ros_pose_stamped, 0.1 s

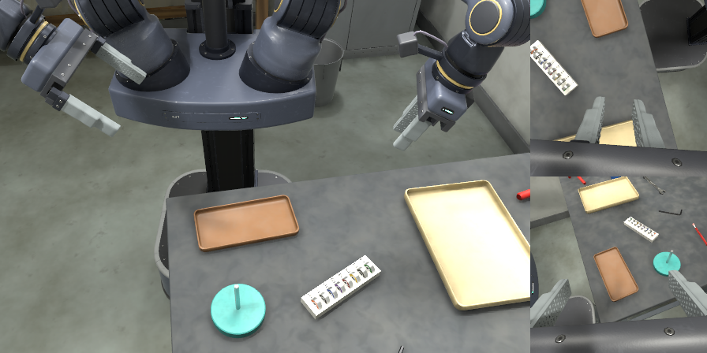R 436 -84 305, 9 76 -64, 99 -12 0, 110. L 413 339 224, -7 -34 -94, -99 17 1, 30. Camera 974 124 730, -68 0 -74, -1 100 1
right_pose: {position: {x: 0.4359, y: -0.0835, z: 0.3048}, orientation: {x: -0.676, y: -0.602, z: -0.317, w: 0.283}}
right_gripper: {position: 0.1100}
left_pose: {position: {x: 0.4132, y: 0.3395, z: 0.2242}, orientation: {x: 0.635, y: -0.752, z: 0.111, w: 0.139}}
left_gripper: {position: 0.0303}

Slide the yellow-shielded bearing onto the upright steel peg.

right_pose: {position: {x: 0.4359, y: -0.0834, z: 0.3047}, orientation: {x: -0.676, y: -0.602, z: -0.317, w: 0.283}}
left_pose: {position: {x: 0.4267, y: 0.3352, z: 0.2137}, orientation: {x: 0.573, y: -0.806, z: 0.084, w: 0.125}}
